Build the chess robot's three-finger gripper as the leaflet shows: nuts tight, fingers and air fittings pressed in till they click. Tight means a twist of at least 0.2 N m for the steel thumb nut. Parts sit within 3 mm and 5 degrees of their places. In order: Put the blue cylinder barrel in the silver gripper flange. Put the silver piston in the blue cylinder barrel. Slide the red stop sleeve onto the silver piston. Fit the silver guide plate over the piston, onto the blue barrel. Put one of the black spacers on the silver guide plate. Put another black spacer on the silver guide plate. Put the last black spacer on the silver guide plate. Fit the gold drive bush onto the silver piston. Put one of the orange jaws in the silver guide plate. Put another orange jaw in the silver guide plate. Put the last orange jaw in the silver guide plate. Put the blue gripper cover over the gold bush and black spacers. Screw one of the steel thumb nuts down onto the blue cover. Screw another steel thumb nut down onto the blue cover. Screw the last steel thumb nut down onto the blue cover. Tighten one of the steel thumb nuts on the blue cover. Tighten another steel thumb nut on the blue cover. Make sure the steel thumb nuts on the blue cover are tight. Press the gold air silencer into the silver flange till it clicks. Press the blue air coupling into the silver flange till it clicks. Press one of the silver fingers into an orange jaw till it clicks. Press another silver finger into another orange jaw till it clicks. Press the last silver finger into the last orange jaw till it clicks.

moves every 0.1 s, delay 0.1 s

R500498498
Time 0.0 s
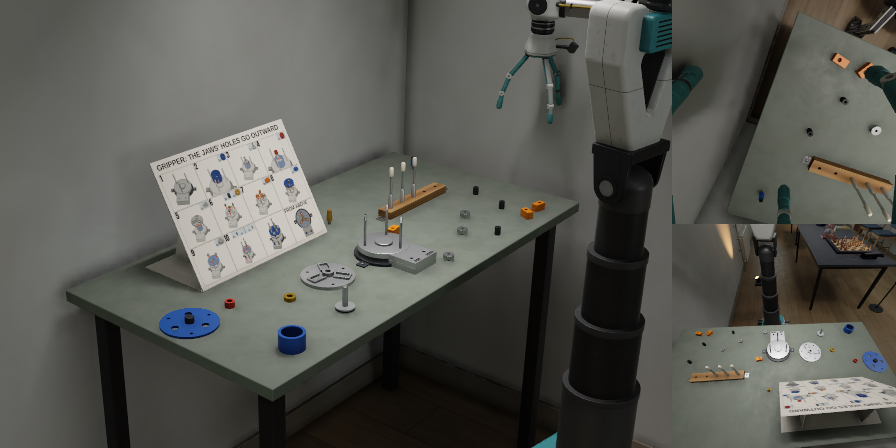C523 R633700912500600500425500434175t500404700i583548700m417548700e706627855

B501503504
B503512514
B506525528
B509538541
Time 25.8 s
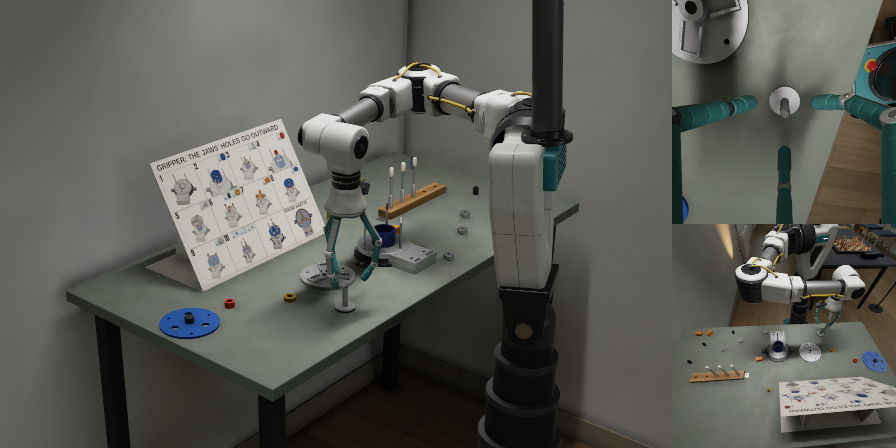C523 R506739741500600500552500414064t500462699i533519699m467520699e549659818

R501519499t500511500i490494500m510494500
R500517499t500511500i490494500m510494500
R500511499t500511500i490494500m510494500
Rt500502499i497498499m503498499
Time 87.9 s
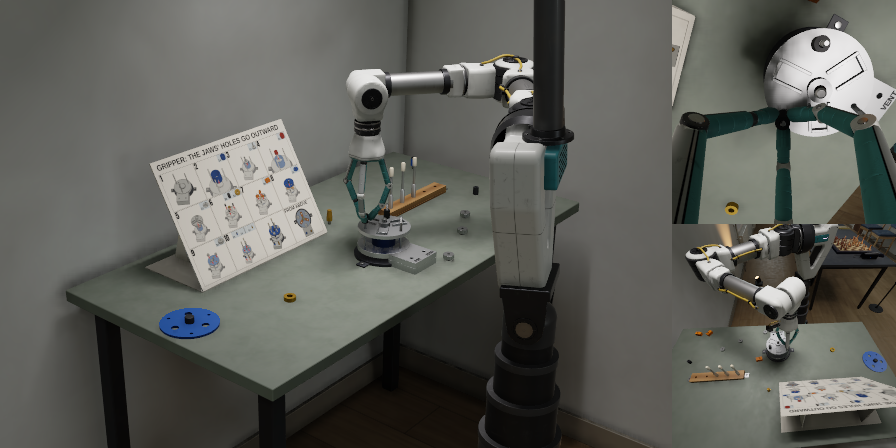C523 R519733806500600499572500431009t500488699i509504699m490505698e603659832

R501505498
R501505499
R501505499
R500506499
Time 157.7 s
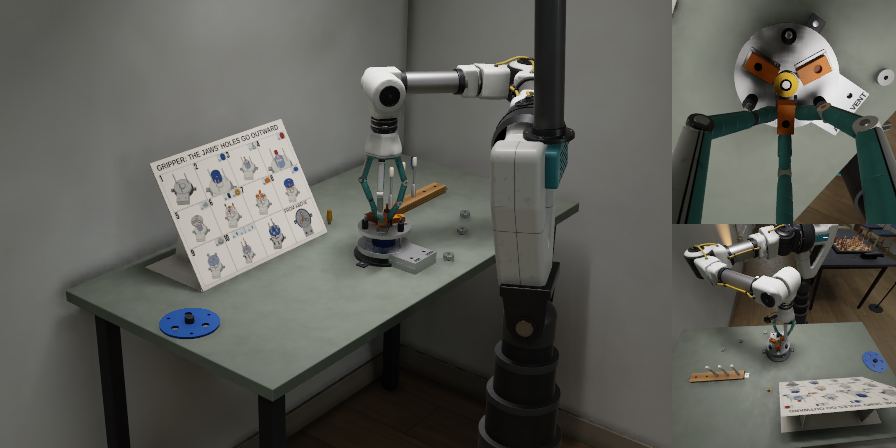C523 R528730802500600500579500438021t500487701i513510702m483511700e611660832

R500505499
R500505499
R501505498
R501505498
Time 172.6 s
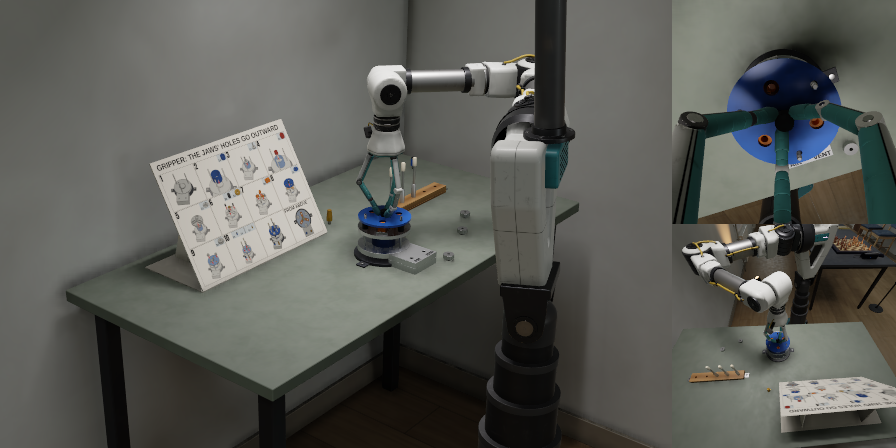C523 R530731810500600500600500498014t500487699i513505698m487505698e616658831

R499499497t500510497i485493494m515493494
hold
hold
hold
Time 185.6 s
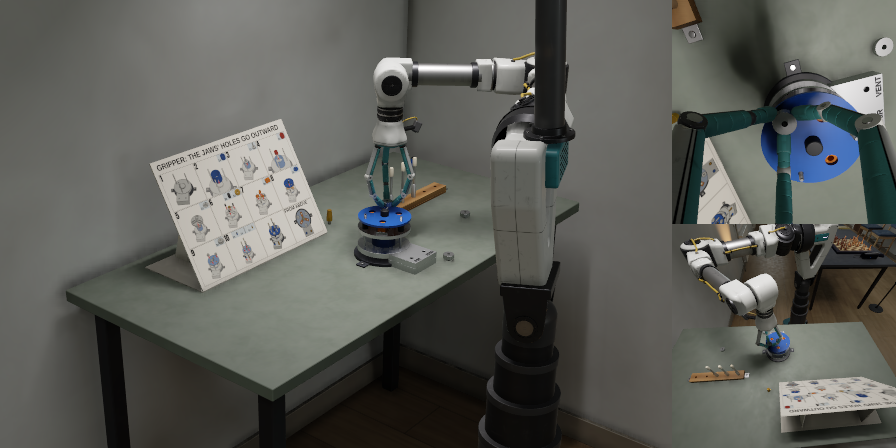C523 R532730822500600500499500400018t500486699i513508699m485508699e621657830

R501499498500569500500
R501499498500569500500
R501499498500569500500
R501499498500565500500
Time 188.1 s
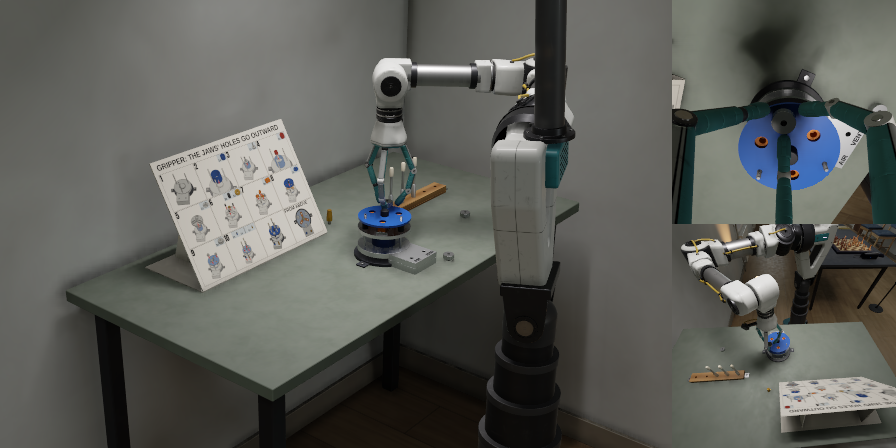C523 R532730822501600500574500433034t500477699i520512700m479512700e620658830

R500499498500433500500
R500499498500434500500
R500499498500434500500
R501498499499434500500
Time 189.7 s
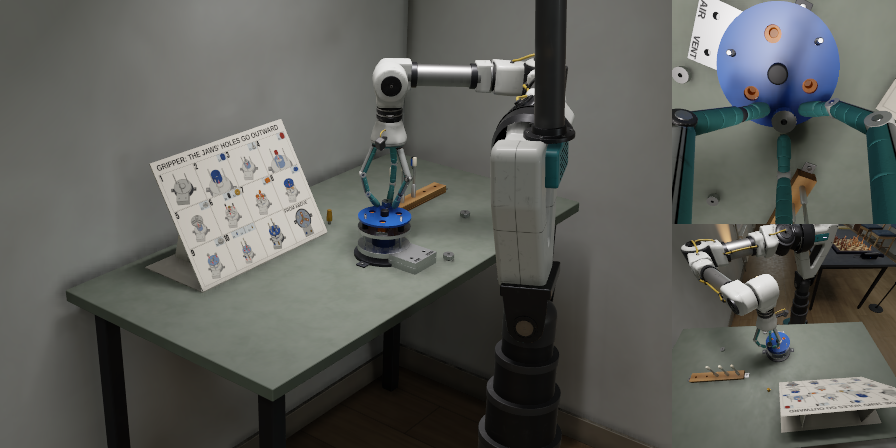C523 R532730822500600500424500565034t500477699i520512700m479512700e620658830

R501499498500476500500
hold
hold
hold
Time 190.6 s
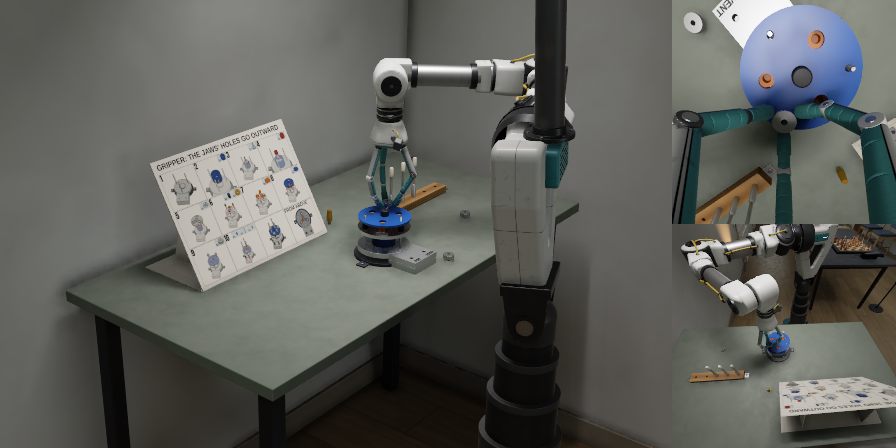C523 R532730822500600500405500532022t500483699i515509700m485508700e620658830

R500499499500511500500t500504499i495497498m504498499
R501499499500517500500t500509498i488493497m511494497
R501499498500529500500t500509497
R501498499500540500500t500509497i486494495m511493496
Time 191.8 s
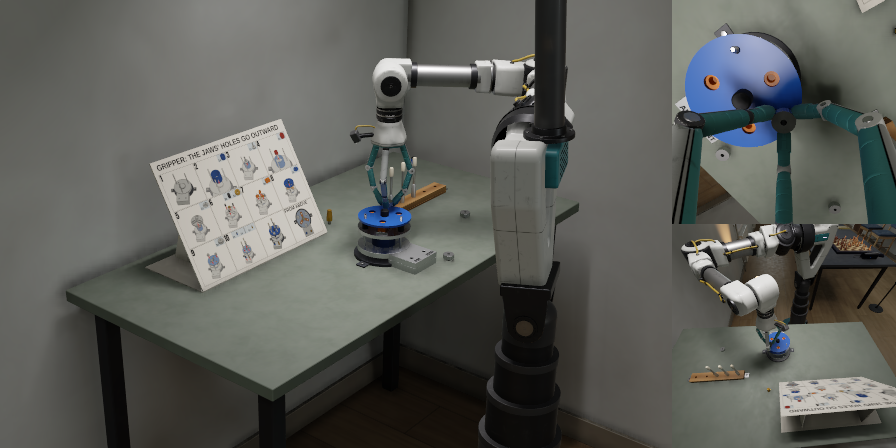C523 R532730822500600500532500595019t500483699i514507699m487508699e620658830

R501498499501568500500t500509497i486495495m512492495
R501498499501568500500t500511497i484494495m514491495
R500498498501569500500t500509497i486496495m512492495
R500498499500569500500t500511497i484495495m514491495
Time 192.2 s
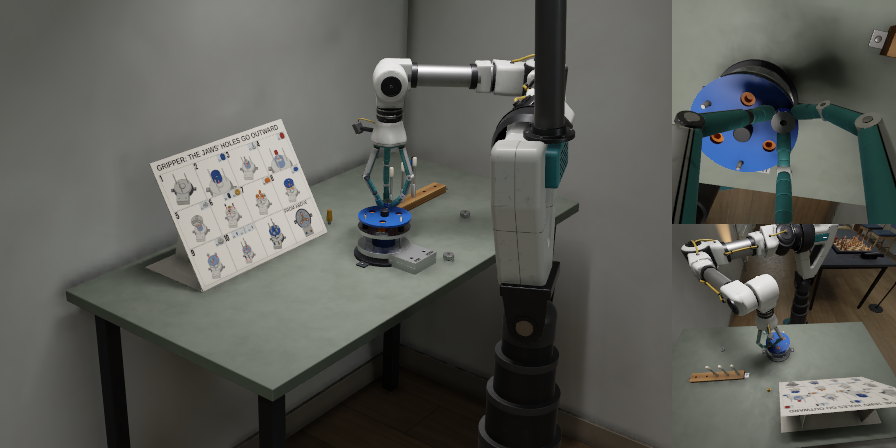C523 R532730822500600500591500542019t500483699i513507699m486508699e620658830

R500498498500569500500m515490494
R501498498500568500500t500512496i482493493m517489493
R501498498500568500500t500512496i482492493m518488492
R501498499500568500500i481492493
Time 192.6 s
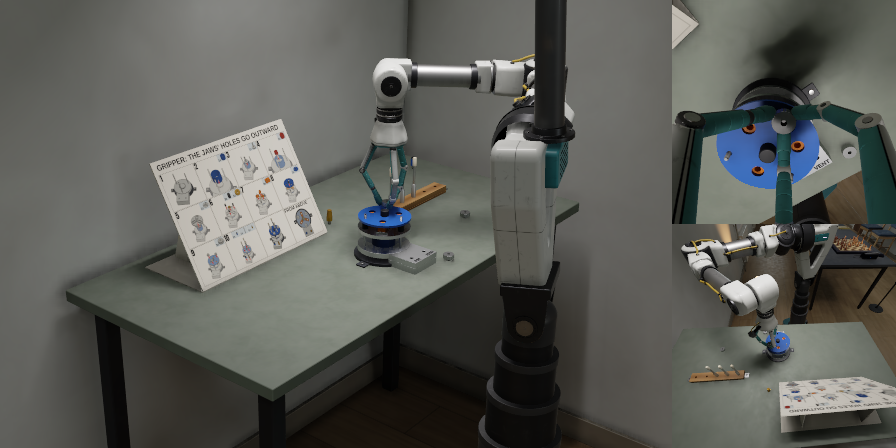C523 R532730822500600500593500463018t500484699i513507699m486508699e620658830

R500498499500568500500m518488492
R500498499500568500500
R500498498501568500500
R500498498501569500500
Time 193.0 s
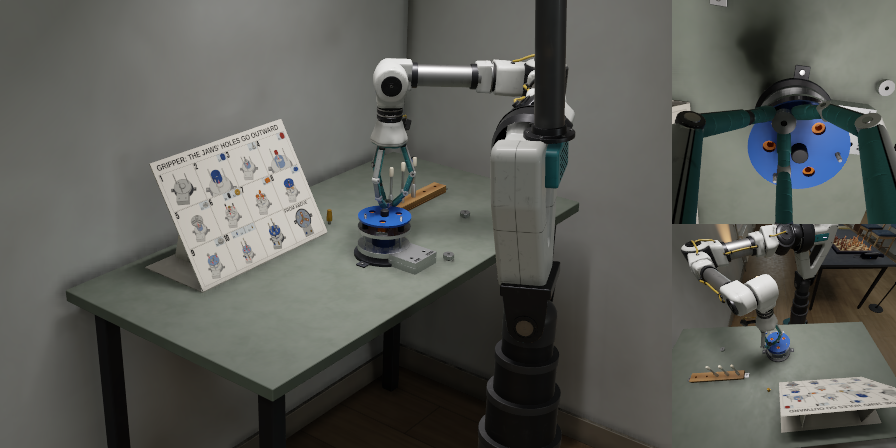C523 R532730822500600499538500408018t500484699i513507699m486508699e620658830

R500498499500569500500
R500498499500568500500
R500498499500568500500
R500498499500568500500
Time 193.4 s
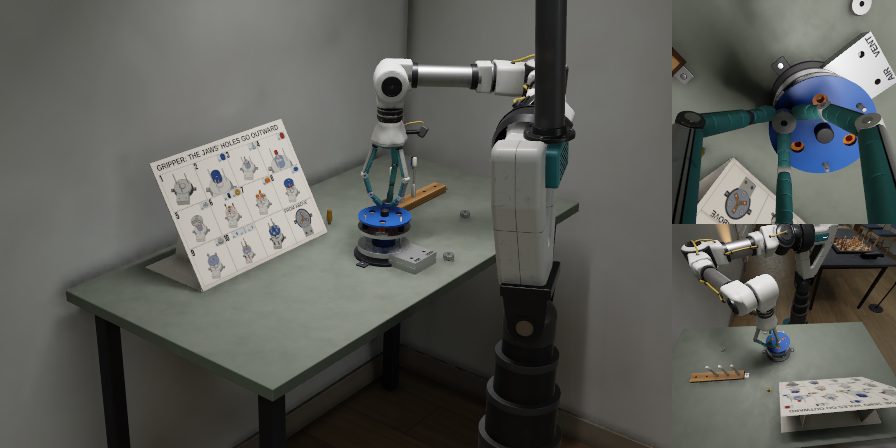C523 R532730822500600500459500409018t500484699i513507699m486508699e620658830

R500498499500569500500
R500498499500565500500
R500498499500546500500i480493492
R500498499500524500500
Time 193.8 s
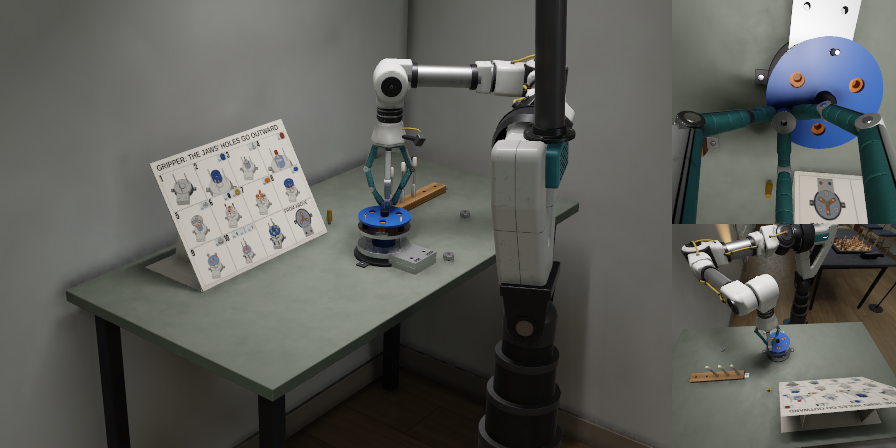C523 R532730822500600500407500464018t500484699i513507699m487508699e620659830

hold
hold
hold
R501498499500489500500t500509498i485495495m513491495
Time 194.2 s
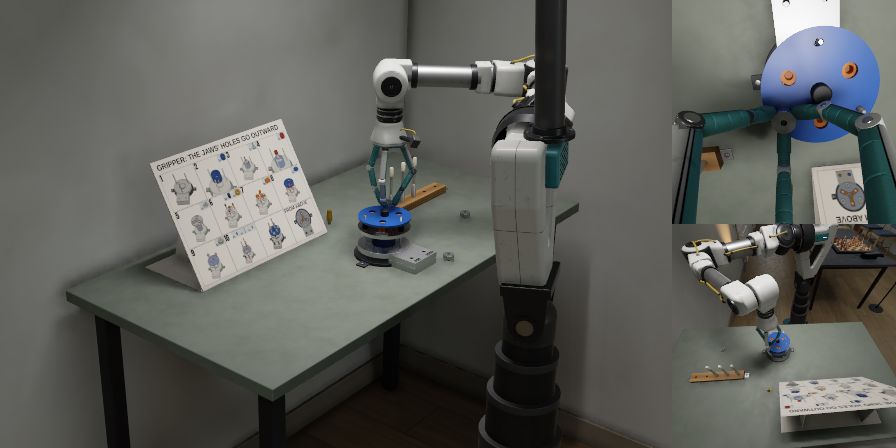C523 R532730821500600500403500476018t500484699i513507699m486508699e620659830

R501498499500476500500t500503499i495498498m505497498
R501498499501458500500t500499500i501500500m500501500
R500498499501445500500m499501500
R500498499500437500500t500498500i502499500m499502500
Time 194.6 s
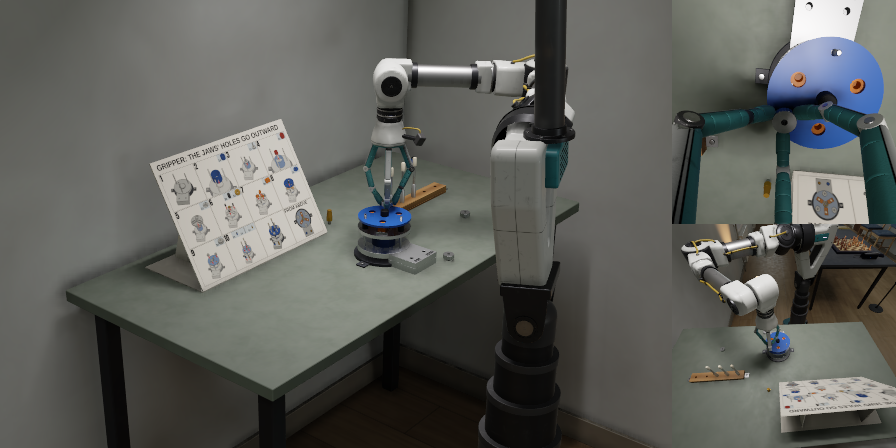C523 R532730822500600500415500447021t500483699i515509700m485508700e620658830

R501499498500435500500t500497500i502500500m499502500
R501499499500434500500t500494500i506502500m495503500
R501499499500433500500t500496500
R500498499500433500500
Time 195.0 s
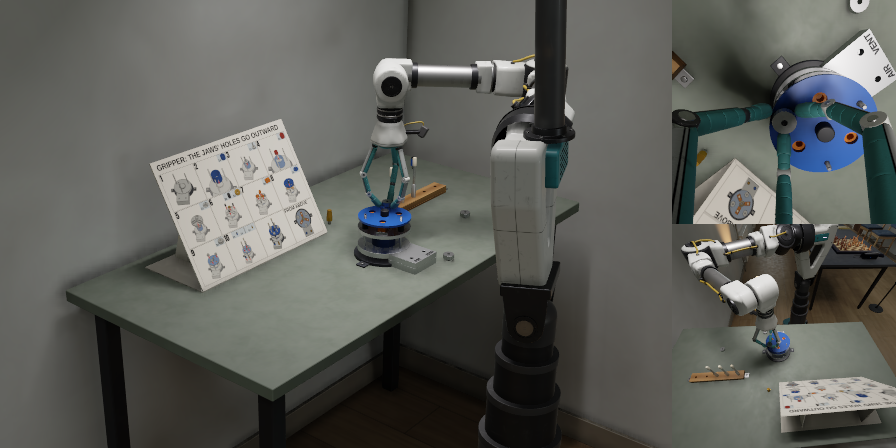C523 R532730822500600500475500403031t500478699i519510700m481511700e620658830

R500498498500433500500i501501500m499501500
R500498498500434500500t500499501
R501498498500434500500
R500499499500433500500t500499500
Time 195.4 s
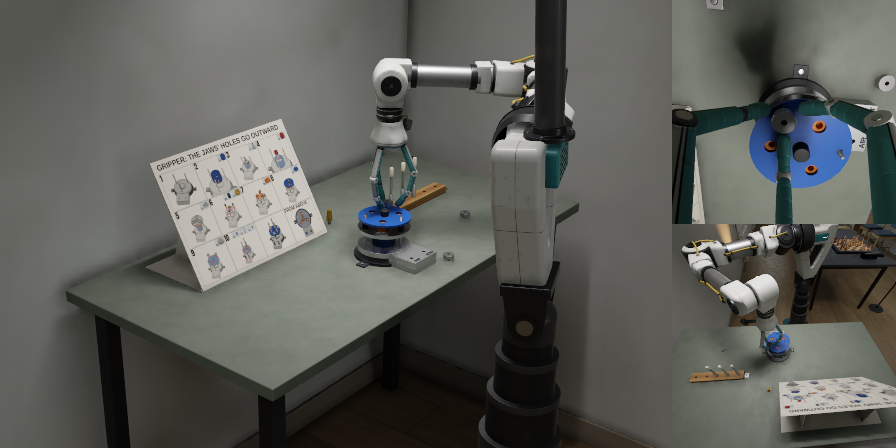C523 R532730822500600500552500414035t500476700i521512700m480512700e620659830

R500499499500433501500
R500499499500433501500
R501498498500434500500
R501498498500434500500
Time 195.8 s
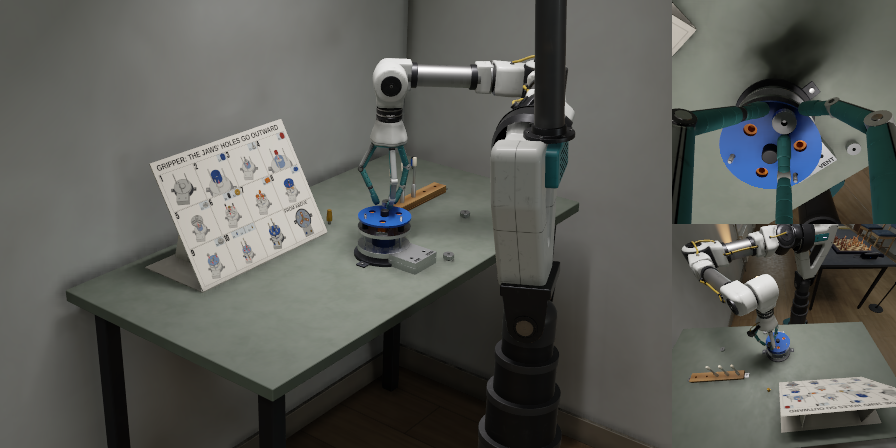C523 R532730822500600500597500477035t500476699i521512700m480512700e620659830

R501499498500433500500
R500499499500433500500
R501498499500433500500
R500498499500433500500
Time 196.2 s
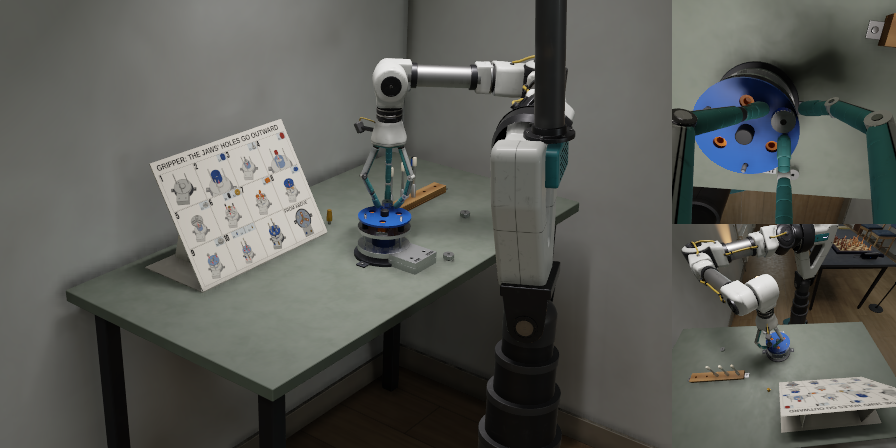C523 R532730822501600500585500553035t500476699i521512700m480512700e620659830

R500498499500433501500
R500499499500434501500
R500499499500434500500
R501499498500434500500
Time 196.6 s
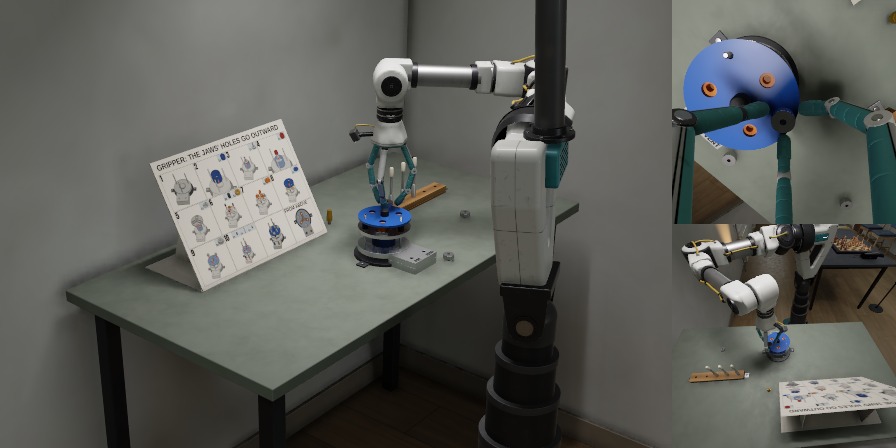C523 R532730822500600500523500597035t500476699i521512700m480512700e620659830

R501499498500433500500
R501498498500433500500
R501498498500433500500
R500499499500433500500
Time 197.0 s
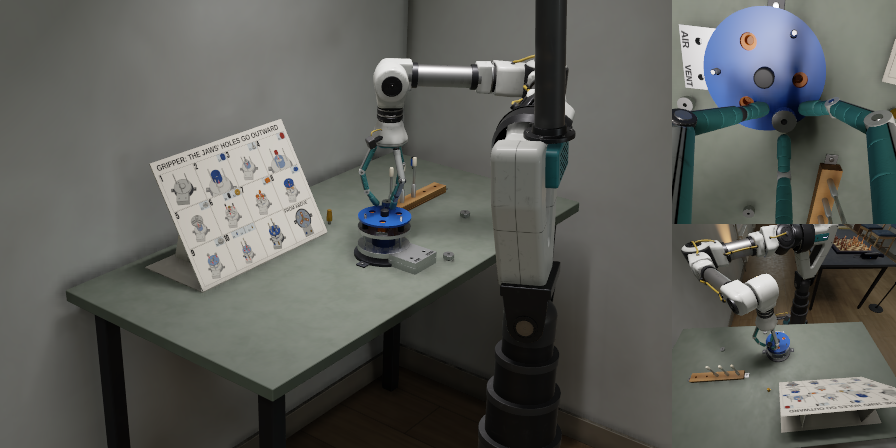C523 R532730822500600500447500585035t500476699i521512700m480512700e620659830

R500499499500437500500
R500498499500456500500
R500498499500477500500
R500499498500492500500
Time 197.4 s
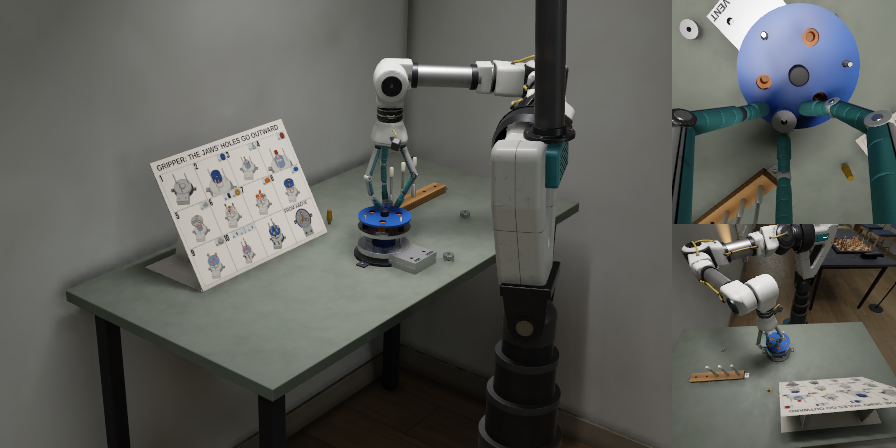C523 R532730822500600500406500534035t500476699i521512700m480512700e620659830

hold
hold
R501498499
Rt500505500i494497500m505497500
R501498499500501500500t500511500i490495500m509495500
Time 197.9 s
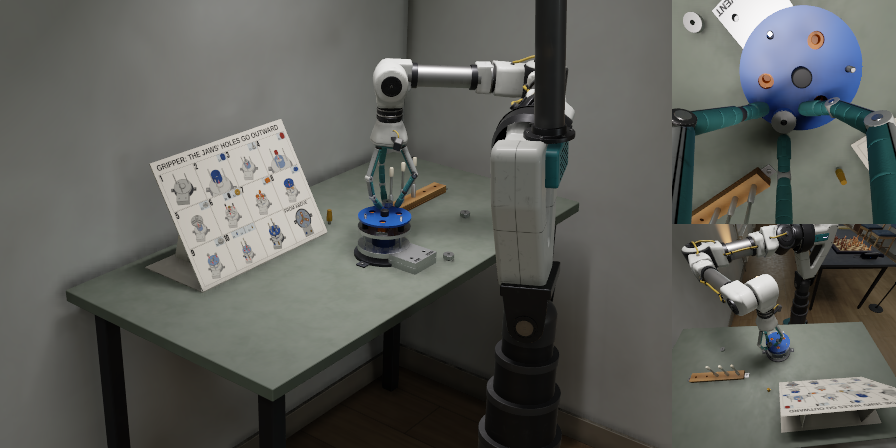C523 R532730822500600500405500531035t500476699i521512700m480512700e620659830

R500499499500503500500t500503499i495497498m505497498
R500499498500505500500t500508497i489494496m511494496
R500499498501509500500t500512496i484491493m515491494
R501498498501513500500t500513496i482490493m517490494
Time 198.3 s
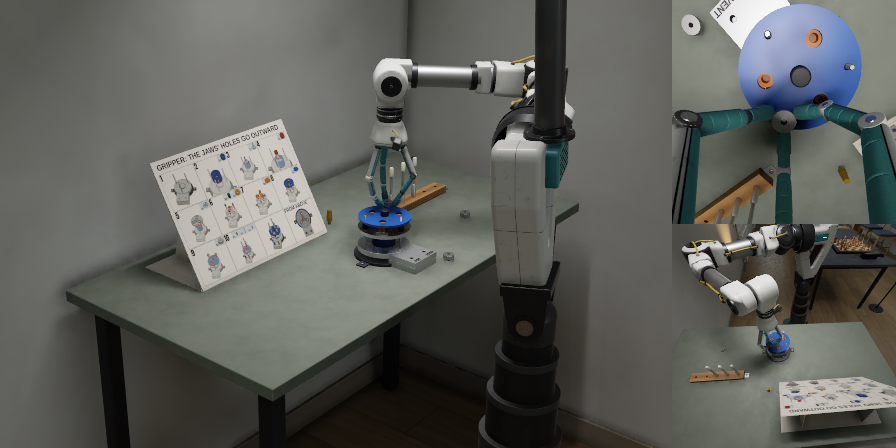C523 R532730822500600500406500535020t500483698i514508699m486508698e620659830

R501498498500522500500
R500498499500534500500m516491494
R500498499500547500500t500509498i485492495m513493496
R500498498500557500500t500507498i487493496m511494496
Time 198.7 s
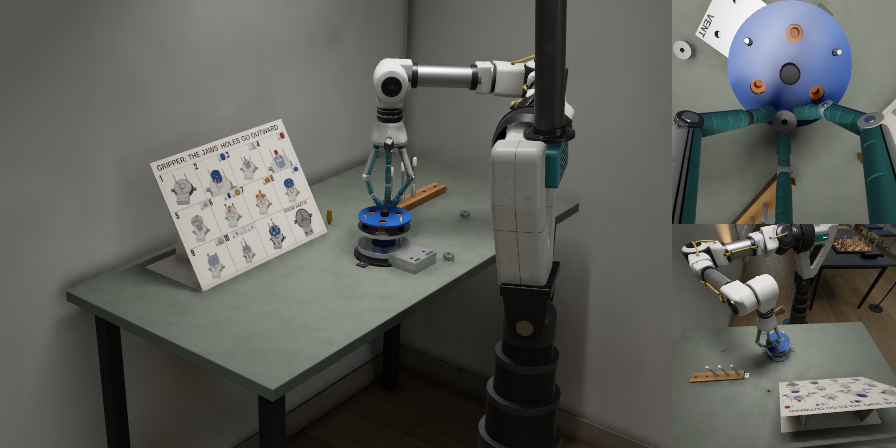C523 R532730822500600500420500560018t500484698i514508699m487507698e620659830

R500498498500564500500
R500499498500567500500i487494496m511494496
R500499499500568500500t500508498m512494496
R500499499501568500500t500510497i485492494m514493495
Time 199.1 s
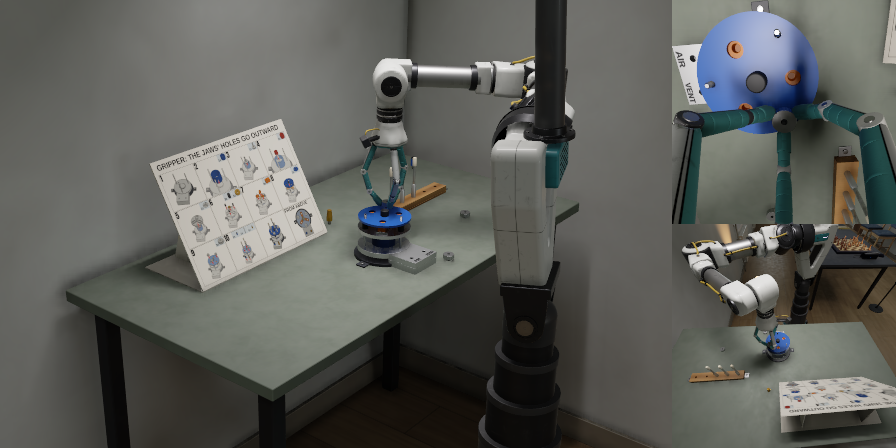C523 R532730822500600500482500598019t500484698i514508699m487508699e620659830

R500498499501569500500t500508498i487493496m512494496
R500499499501569500500t500510497i485493495m514493495
R500499499500568500500t500511497i483492494m516492494
R500499499500568500500t500512496i483491493
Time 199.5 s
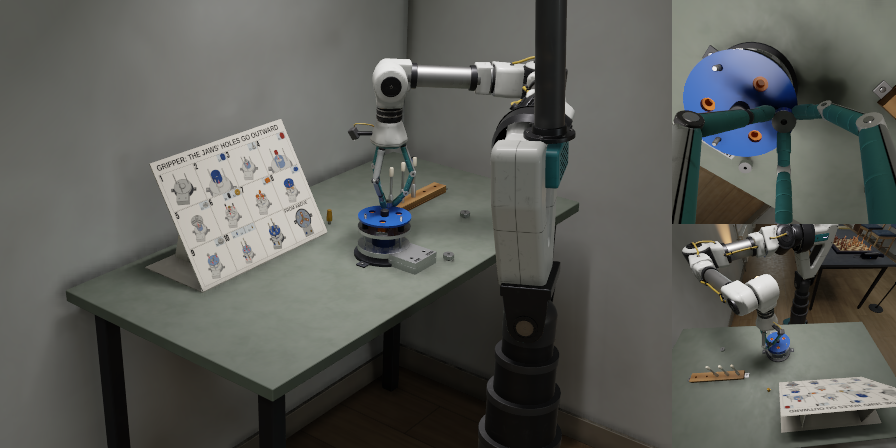C523 R532730822500600500559500581019t500484699i514508699m487507699e620660830

R500499499500568500500
R500499499501569500500
R500499499501568500500m517491493
R501499499501568500500
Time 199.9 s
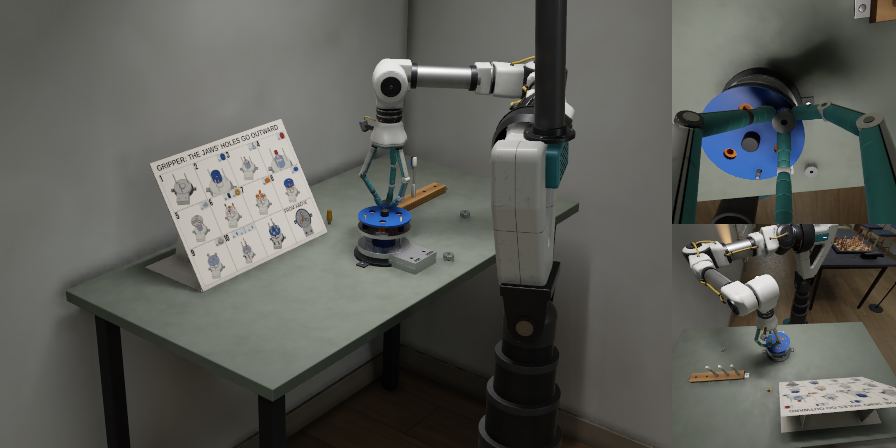C523 R532730821500600500599500513018t500484698i514508699m487507699e620660830

R501499500500568500500
R501498500500569500500
R501498500500569500500
R501499499501568500500
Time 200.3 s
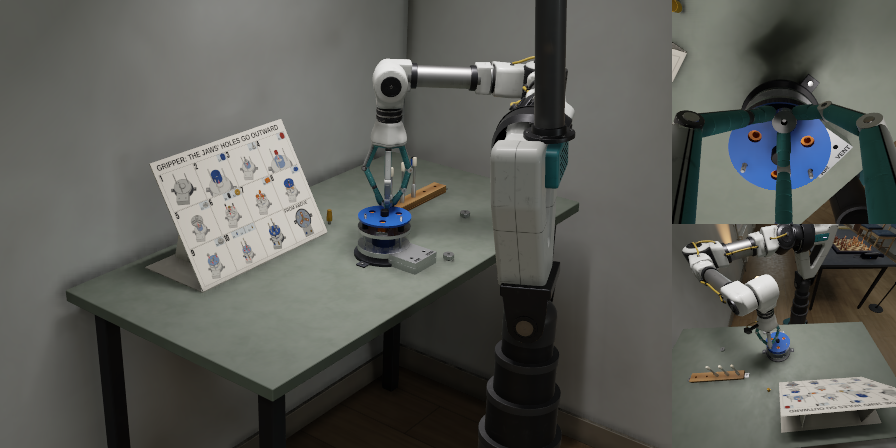C523 R532730822500600500578500437018t500484698i514508699m487507699e620660830

R501499499501568500500
R501499499500568500500
R501499499500569500500
R501499499500569500500
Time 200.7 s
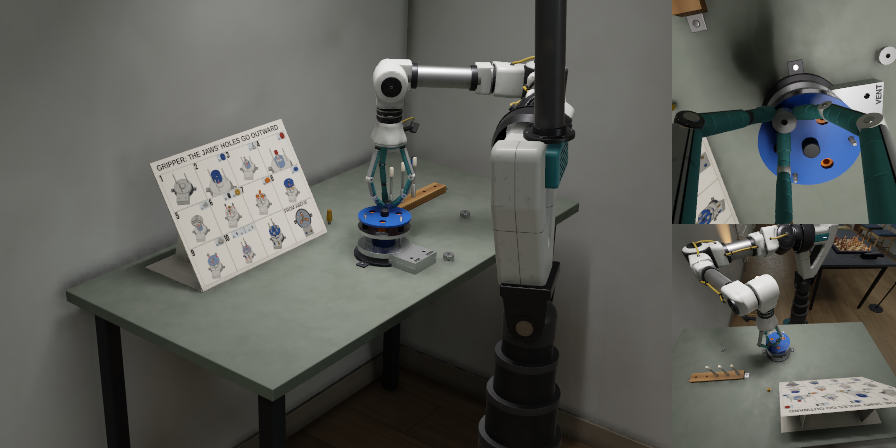C523 R532730822500600500509500400018t500484698i514508699m487507699e620659830

R501499499500568500500
R501499499500568500500m517492493
R501499499500568500500
R501499499500568500500
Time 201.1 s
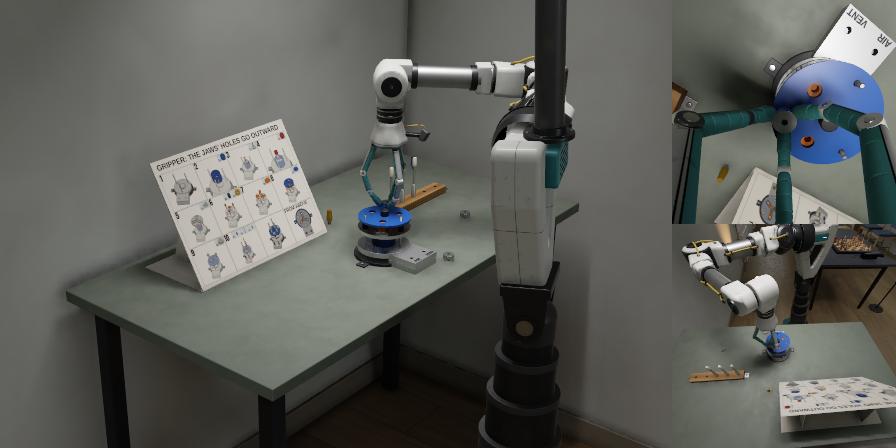C523 R532730822500600500434500425018t500484698i514508699m487508699e620659830

R501499498500556500500
R501498498500535500500
hold
hold
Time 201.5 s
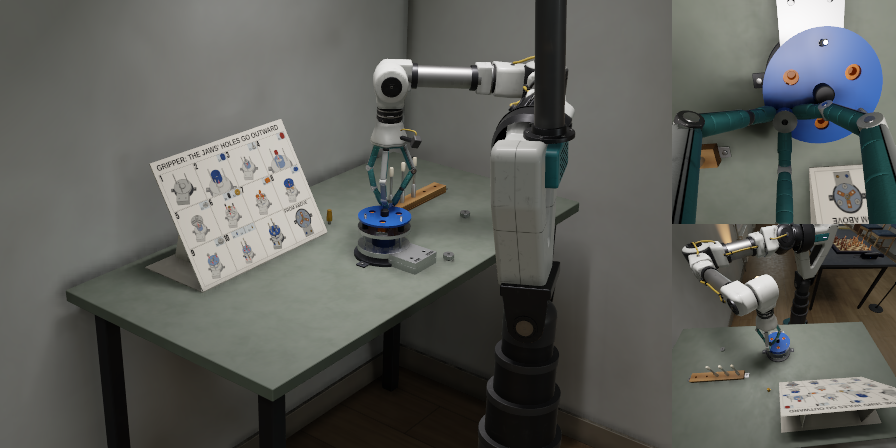C523 R532730822500600500403500475018t500485698i514508699m487508698e620659830

hold
Rt500510497i481491493
R500499498500498500500t500508498i486494495m513493495
R500499498500489500500t500503500i495498499m504498499
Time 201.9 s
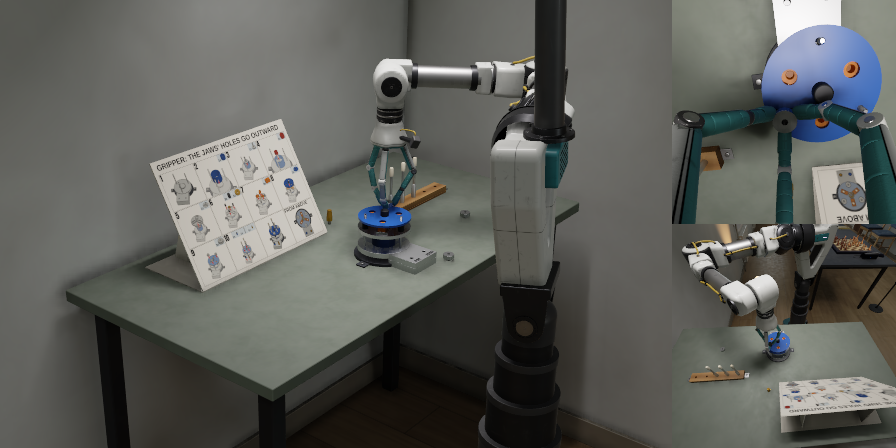C523 R532730822500600500403500476018t500484698i514508699m487508699e620659830

R500499498500477500500t500499500i501500500m500501500
R501499498500460500500i502500500m499501500
R500499499500446500500t500498500i502500500m500502500
R500498499500437500500t500498500i502501500m499502500
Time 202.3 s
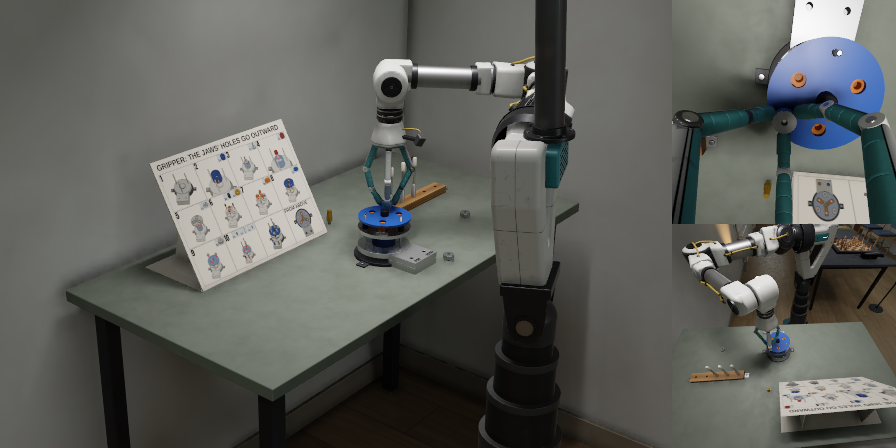C523 R532730822500600500415500448023t500483698i516509699m484509699e620660830

R500498499500434500500t500496500i504502500m498502500
R501498499500434500500m497502500
R501499498500434500500t500497500m497501500
R501499498500433500500t500498501i501501500m497501500
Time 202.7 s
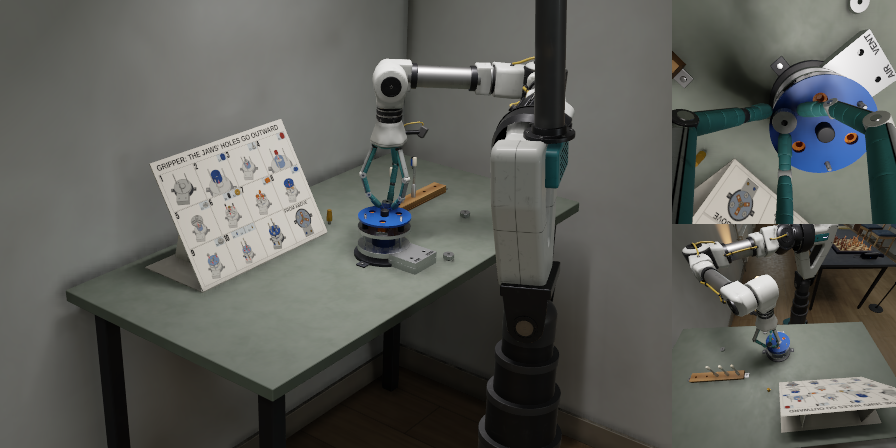C523 R532730822500600500475500403030t500479699i520511699m482511699e620660830

R500499498500433500500t500498501
R500499499500433500500
R500499499500434501500
R500498499500434501500
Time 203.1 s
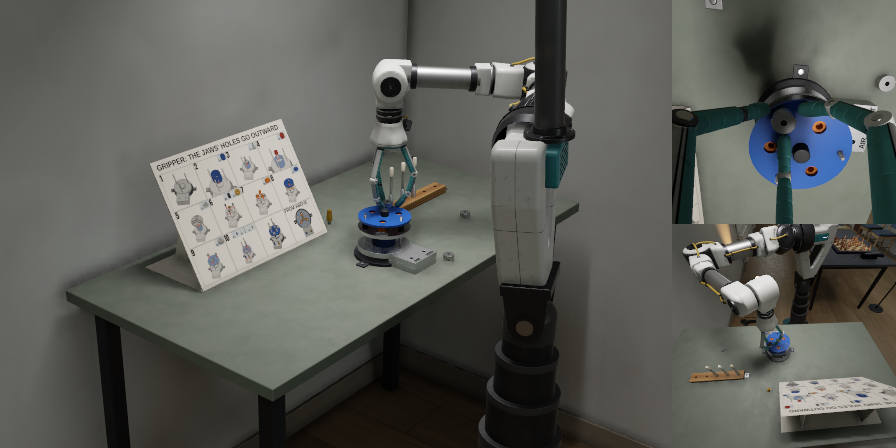C523 R532730822501600500552499414034t500477700i520512700m480512699e620660830

R501498499500433501500
R500498498500433500500
R500499498501433500500
R500499498500433500500
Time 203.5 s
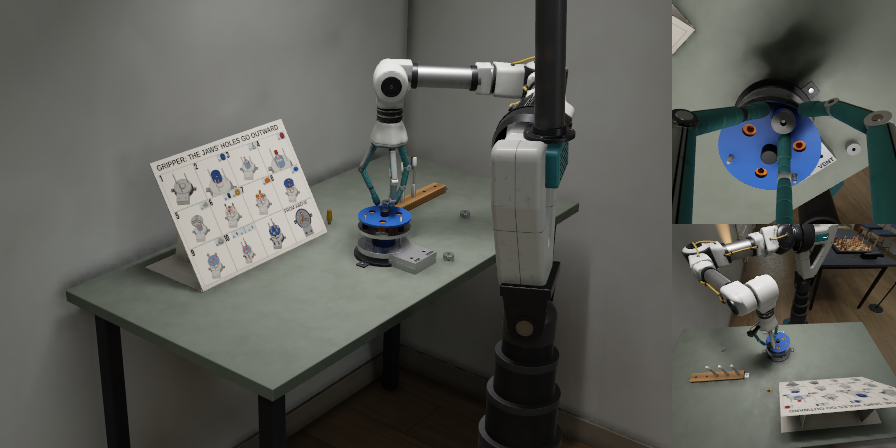C523 R532730822500600500597500477034t500477700i520512700m480512699e620660830

R501499499500433500500
R501498499500434500500
R500498499500434500500
R500498499500434500500
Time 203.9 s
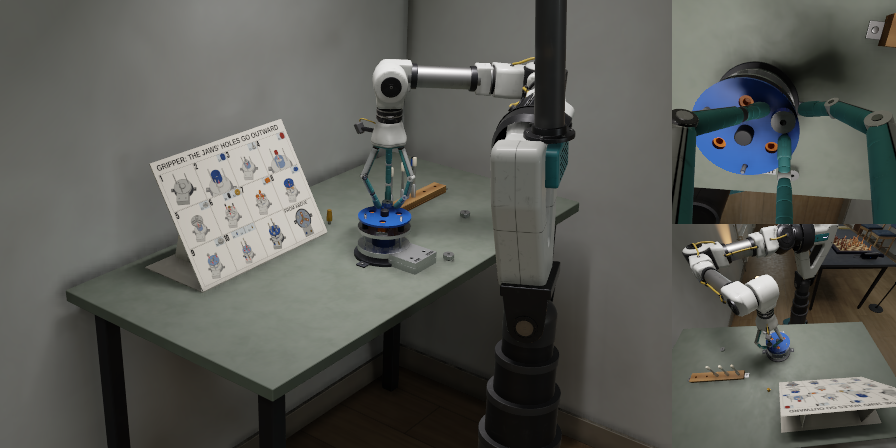C523 R532730822500600500585500552034t500477700i520512700m480512699e620660830

R500499499500433500500
R500499499500433500500
R501499498500433500500
R500498498500433500500
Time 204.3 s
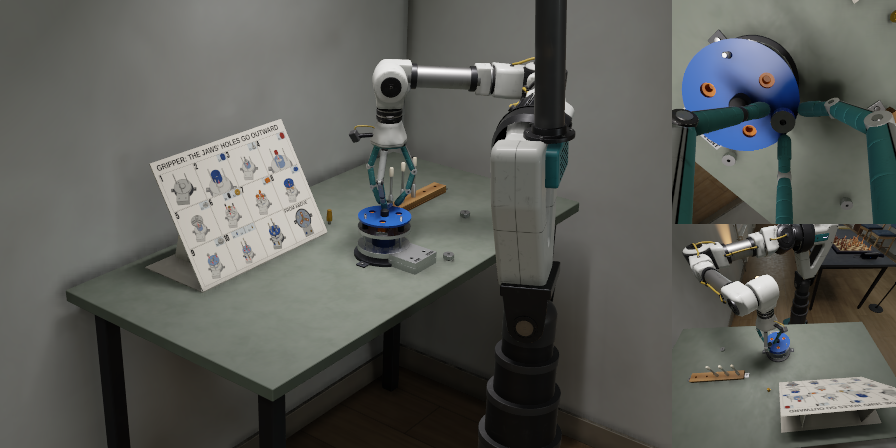C523 R532730822500600500523500597034t500477700i520512700m480512699e620660830

R500498498500433500500
R500498499500434500500
R501499499500434500500
R501499499500434500500
